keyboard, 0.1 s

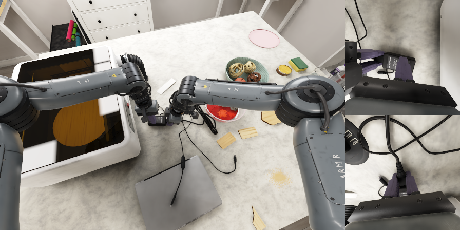R -14 638 288, -26 97 2, -2 1 -100, 22. L -94 609 278, 18 97 -18, -98 18 0, 0. Base. Camera 655, 0 89 45, 100 0 0

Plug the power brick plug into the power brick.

R> z14
